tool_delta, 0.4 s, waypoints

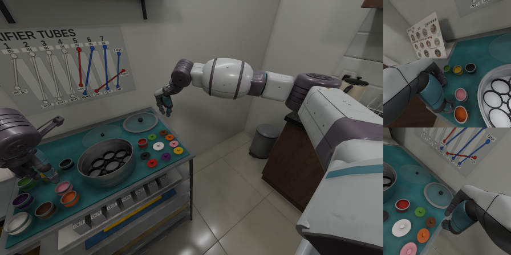R -135 418 656, -1 100 0, -75 0 66, 4, tips 21 41 153, 24 76 155, 8 54 93. L -490 436 284, 6 100 -1, 98 -6 -20, 36, tips 22 -19 153, 22 -95 155, 9 -54 93. Base. Camera 1421, 0 62 78, 100 0 0

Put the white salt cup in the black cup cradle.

R500500500500500500501t500499500i500500500m500500500 L443463503498500499489t500492500i501511500m500500500 B500500500
